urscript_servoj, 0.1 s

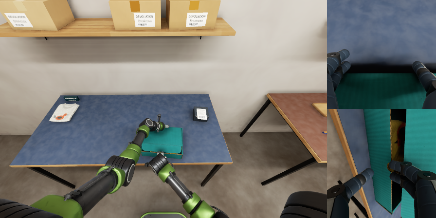R joints -42 -2 93 -4 -86 44, 470 20 76, 72 -3 -69, 69 -3 72, 27, tips 0 -23 146, 12 21 147, -12 21 147. L joints -12 29 44 53 -47 49, 737 26 74, 64 -6 -77, -15 -99 -5, 110, tips 0 64 146, 12 -63 146, -12 -63 147. Torso joints 749. Base. Head 0 48. Camera 112 0 953, 67 0 -74, 0 -100 0
servoj([-0.7268, -0.0324, 1.6166, -0.0773, -1.5026, 0.7694]) # right
rq_move(201) # right
set_thumb([0.000, -0.023, 0.146]) # right
set_index([0.012, 0.021, 0.147]) # right
set_middle([-0.012, 0.021, 0.147]) # right
servoj([-0.2116, 0.5106, 0.7748, 0.9165, -0.8212, 0.8587]) # left
rq_move(33) # left
set_thumb([0.000, 0.064, 0.146]) # left
set_index([0.012, -0.063, 0.146]) # left
set_middle([-0.012, -0.063, 0.147]) # left
set_torso([0.749])
set_base([0.000, 0.000, 0.0000])
set_head([0.0008, 0.8366])

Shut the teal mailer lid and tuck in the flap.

servoj([-0.7067, -0.0130, 1.5948, -0.0742, -1.5001, 0.7493]) # right
rq_move(179) # right
set_thumb([0.000, -0.027, 0.146]) # right
set_index([0.012, 0.025, 0.147]) # right
set_middle([-0.012, 0.033, 0.148]) # right
servoj([-0.2117, 0.5080, 0.7771, 0.9149, -0.8255, 0.8565]) # left
rq_move(32) # left
set_thumb([0.000, 0.064, 0.145]) # left
set_index([0.012, -0.063, 0.147]) # left
set_middle([-0.012, -0.063, 0.146]) # left
